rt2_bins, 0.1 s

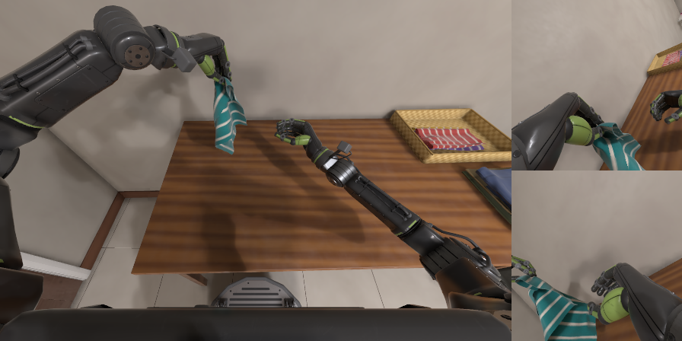R 557 -76 974, 23 97 0, 94 -23 24, 19, tips 15 30 124, 21 64 125, 4 64 125, -13 64 122, -27 66 109. L 574 78 1129, 37 -29 -88, -69 55 -47, 0, tips 14 -39 125, 21 -51 126, 3 -49 126, -12 -47 122, -28 -48 110. Base. Head 0 52. Camera 98 0 1354, 61 0 -79, 0 -100 0

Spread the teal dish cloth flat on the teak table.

0 128 128 128 128 128 128 205 128 128 128 128 128 128 128 128 128 128 128 128 128 128 128 128 128 128 128 128 128 255 128 128 128 128 128 128 128 128 128 128 128 128 128 128 128 128 128 128 128 128
